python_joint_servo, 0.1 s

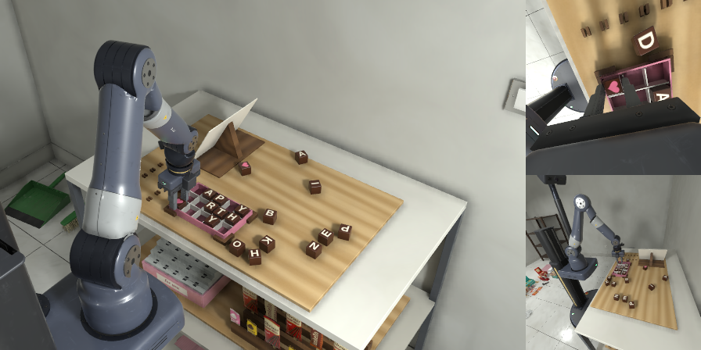R joints -19 35 107 13 36 -81, 409 150 49, 0 14 -99, 100 -1 0, 33. Torso joints 520. Base. Camera -393 -717 1085, 62 46 -63, 59 -81 0
arm.servo_j([-0.324, 0.602, 1.868, 0.231, 0.635, -1.416])
arm.gripper.move(0.033)
torso.move(0.520)
base.move(0.000, 0.000, 0.000)

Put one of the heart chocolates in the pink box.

arm.servo_j([-0.324, 0.590, 1.867, 0.227, 0.647, -1.412])
arm.gripper.move(0.044)
